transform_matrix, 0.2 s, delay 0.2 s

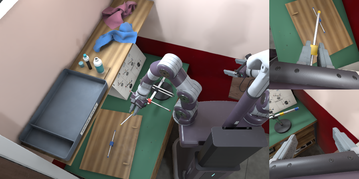R 356 -113 335, 64 51 -58, 67 -73 10, 94. L 98 485 253, -41 41 -82, 70 72 1, 21. Base. Camera -467 349 1475, 51 9 -86, 3 -100 -9
right matrix: 0.373 0.672 0.640 0.356 0.449 -0.734 0.509 -0.113 0.812 0.098 -0.575 0.335; gripper: 0.094
left matrix: -0.591 0.698 -0.405 0.098 0.566 0.716 0.408 0.485 0.575 0.012 -0.818 0.253; gripper: 0.021
base: 0.000 0.000 0.000

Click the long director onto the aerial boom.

right matrix: 0.372 0.673 0.639 0.356 0.448 -0.733 0.511 -0.113 0.813 0.096 -0.575 0.335
left matrix: -0.330 0.918 -0.218 0.193 0.758 0.396 0.518 0.415 0.562 0.006 -0.827 0.278; gripper: 0.000
